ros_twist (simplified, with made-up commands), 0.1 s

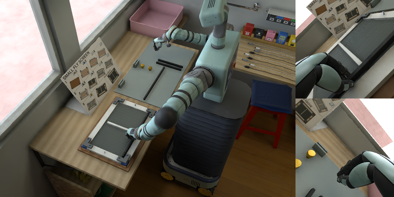R 458 -248 128, 10 0 -99, 99 0 10, 0, tips 13 37 104, 18 44 105, 4 41 105. L 308 429 48, 5 -10 -99, -100 7 -6, 5, tips 12 -30 104, 17 -47 105, 3 -47 105. Base. Camera -138 1202 1384, 28 -60 -75, -91 -42 0

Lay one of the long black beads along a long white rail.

right_twist: {linear: {x: 0.000, y: 0.000, z: 0.000}, angular: {x: 0.00, y: 0.00, z: 0.00}}
right_gripper: {position: 0.000}
right_thumb: {thumb_x: 0.000, thumb_y: 0.000, thumb_z: 0.000}
right_index: {index_x: 0.000, index_y: 0.000, index_z: 0.000}
right_middle: {middle_x: 0.000, middle_y: 0.000, middle_z: 0.000}
left_twist: {linear: {x: 0.000, y: 0.000, z: 0.000}, angular: {x: 0.00, y: 0.00, z: 0.00}}
left_gripper: {position: 0.000}
left_thumb: {thumb_x: 0.000, thumb_y: 0.000, thumb_z: 0.000}
left_index: {index_x: 0.000, index_y: 0.000, index_z: 0.000}
left_middle: {middle_x: 0.000, middle_y: 0.000, middle_z: 0.000}
cmd_vel: {linear: {x: 0.000, y: 0.000}, angular: {z: 0.00}}
